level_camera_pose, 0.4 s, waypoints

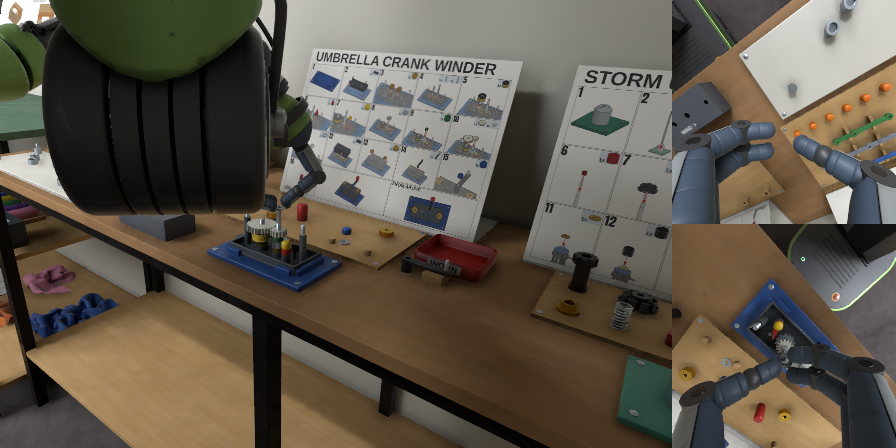R -69 218 598, 3 100 -3, -97 2 -26, 4, tips 0 -11 129, 12 12 131, -12 9 131. L -359 192 862, 0 100 0, -30 0 95, 17, tips 0 18 129, 12 -17 131, -12 -17 131. Base. Camera 302, 2 37 93, 100 -5 0
R483554399503600497403502474004t500500500i500500500m500500500 L410548465500600500470500595017t500500500i500500500m500500500 B500500500

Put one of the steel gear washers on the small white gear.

R483561400503600497403502474002t500501499i500498499 Lt500499500
